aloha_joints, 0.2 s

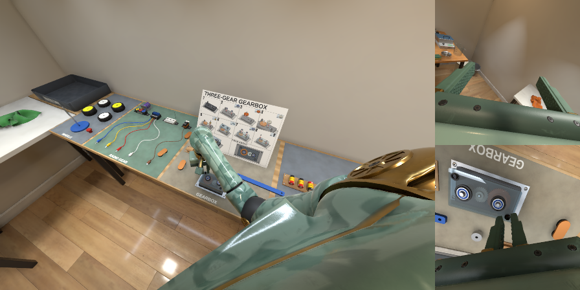R joints 20 -6 -5 94 53 -145 87, 436 -177 66, 0 1 -100, 41 91 0, 13. L joints 67 24 43 139 109 121 -59, 222 635 609, 32 95 -7, 91 -28 29, 110. Torso joints 427. Base. Head -31 48. Camera 106 -40 640, 57 -34 -75, -52 -85 0
[1.162, 0.414, 0.750, 2.425, 1.906, 2.109, -1.033, 1.00, 0.352, -0.112, -0.087, 1.642, 0.928, -2.530, 1.519, 0.12, 0.427, 0.000, 0.000, 0.000, -0.546, 0.846]

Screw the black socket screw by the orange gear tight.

[1.161, 0.414, 0.751, 2.425, 1.907, 2.108, -1.032, 1.00, 0.365, -0.006, -0.188, 1.643, 1.077, -2.531, 1.145, 0.12, 0.427, 0.000, 0.000, 0.000, -0.544, 0.846]
